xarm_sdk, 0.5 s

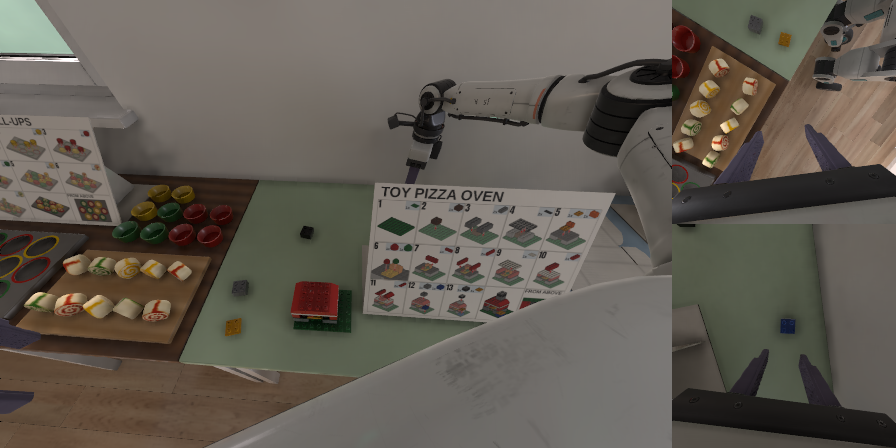R 560 -412 78, 0 0 -100, 73 -68 0, 56. L 330 360 177, 0 0 -100, -96 -27 0, 76. Base. Head -20 50. Camera 143 -26 531, 60 -22 -77, -34 -94 0
right.set_servo_cartesian([559.5, -411.9, 78.0, 179.8, -0.1, 46.8])
right.set_gripper_position(370)
left.set_servo_cartesian([330.3, 359.9, 177.2, -179.8, -0.1, -74.3])
left.set_gripper_position(508)
base.move(0.0, 0.0, 0.0)
head.move(-19.9, 49.9)

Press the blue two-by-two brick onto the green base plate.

right.set_servo_cartesian([559.6, -412.0, 78.1, 179.8, -0.2, 46.9])
left.set_servo_cartesian([330.6, 359.3, 177.2, -179.8, -0.1, -74.3])
base.move(0.0, -0.1, -8.8)
head.move(-19.8, 49.9)
